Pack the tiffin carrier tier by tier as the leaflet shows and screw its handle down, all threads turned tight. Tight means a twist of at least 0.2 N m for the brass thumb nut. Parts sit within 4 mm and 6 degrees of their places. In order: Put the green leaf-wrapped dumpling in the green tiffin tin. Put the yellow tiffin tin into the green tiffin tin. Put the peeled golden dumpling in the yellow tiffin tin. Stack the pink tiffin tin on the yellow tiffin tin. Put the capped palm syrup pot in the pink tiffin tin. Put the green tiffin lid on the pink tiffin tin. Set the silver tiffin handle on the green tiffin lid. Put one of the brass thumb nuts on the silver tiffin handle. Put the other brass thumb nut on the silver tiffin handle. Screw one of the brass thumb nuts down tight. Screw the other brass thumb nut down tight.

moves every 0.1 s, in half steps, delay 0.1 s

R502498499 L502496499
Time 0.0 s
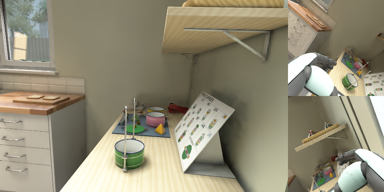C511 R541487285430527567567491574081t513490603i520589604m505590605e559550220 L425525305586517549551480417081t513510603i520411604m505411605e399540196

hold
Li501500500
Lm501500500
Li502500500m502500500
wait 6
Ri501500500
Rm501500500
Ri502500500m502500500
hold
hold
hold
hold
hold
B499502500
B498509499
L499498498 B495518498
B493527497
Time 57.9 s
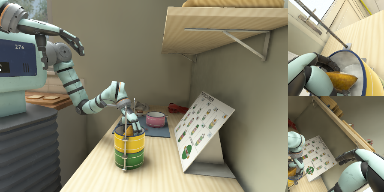C511 R444498362538591519581458540081t513490603i520589604m505590605e378495282 L489572402504600496426506567042t513487604i520434605m505432605e420559462

L497524503
L498512501
hold
L498496501
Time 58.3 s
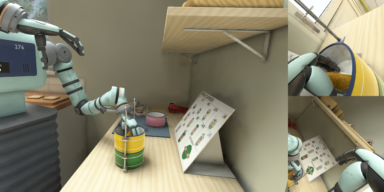C511 R444498362538591519581458540081t513490603i520589604m505590605e378495282 L489576402504600496426506567042t513487604i520434605m505432605e418560464

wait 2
L498500501499500498500
L499502503497500497500
L497504503
L496504501497500499500t501495500i500503500m500502500
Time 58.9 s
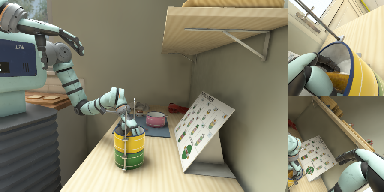C511 R444498362538591519581458540081t513490603i520589604m505590605e378495282 L489577403505600494426507566042t513487604i520434605m505432605e417560464

Lt500498500i500501500m500501500
Lt500501500i500499500m500499500
Lt500502500i500498500m500499500
Lt500502500i500498500m500498500
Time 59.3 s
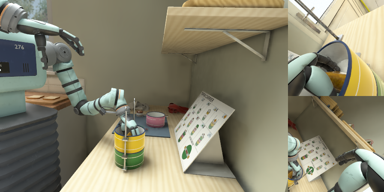C511 R444498362538591519581458540081t513490603i520589604m505590605e378495282 L488578403505600494426508566044t513488604i520433605m505431606e416561465

Lt500503500i500497500m500497500
L499498503t500504500i500497500m500496500
Lt500505500
hold
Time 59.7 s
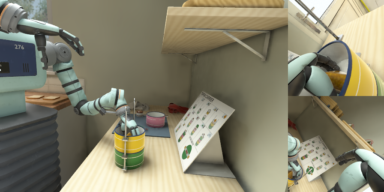C511 R444498362538591519581458540081t513490603i520589604m505590605e378495282 L488578403505600494426508566049t513490604i520430605m505428606e416561465

L498498501499500498500t500504500m500501500
Lt500506500i500498500m500499500
L498496501497500497500t500507500i500496500
L497494503493500494500t500507500m500498500
hold
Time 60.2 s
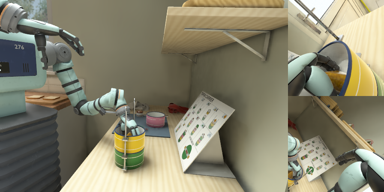C511 R444498362538591519581458540081t513490603i520589604m505590605e378495282 L488577402506600493426510566056t512496604i520427605m505427606e416561465

hold
L498496501499500498500t500499500
Lt500497500
hold
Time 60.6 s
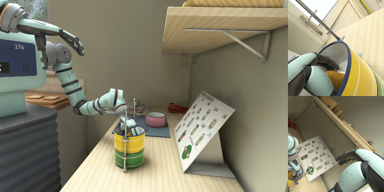C511 R444498362538591519581458540081t513490603i520589604m505590605e378495282 L488577403509599491426513566062t512499604i520425605m505425606e415561466

L498494501
L498472501
L498446501t500499500
L496430501
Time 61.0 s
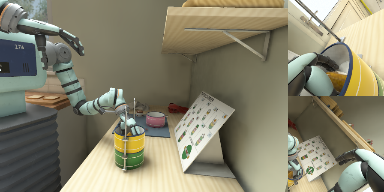C511 R444498362538591519581458540081t513490603i520589604m505590605e378495282 L488575403509599491426513566059t513497604i520425605m505425606e415561466

L497422503t500497500i500503500m500503500
L503416503500498500500t500492500i500509500m500508500e536484476
L511412502499494496500t500488500i500512500m500512500e540480470
L533416509498490490500t500488500i500512500m500512500e547476476
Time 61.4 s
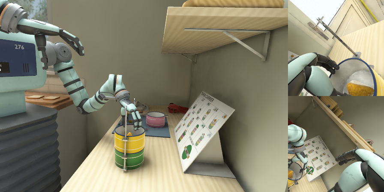C511 R444498362538591519581458540081t513490603i520589604m505590605e378495282 L489559403509599490426513566053t513494604i520428605m505428606e422558463

L556428517499484485500t500489500
L568452532496476482500t500497500i500505500m500506500
L568476549495472481500t500497500i500504500
L559496565493470481500t500501500i500501500m500501500
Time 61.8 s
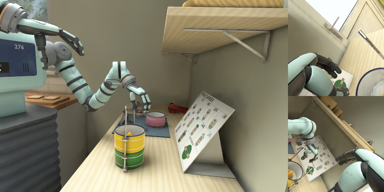C511 R444498362538591519581458540081t513490603i520589604m505590605e378495282 L500544407520598490420522556029t513482605i520440605m505440606e430554460

L546508577492466484500t500495499i499503499m500503499
L534514584492466486500t500498500i500501500m500501500
L524518587493466488500t500498500i500501500m500502500
L517520590495464491500t500495499i500503500m500503499
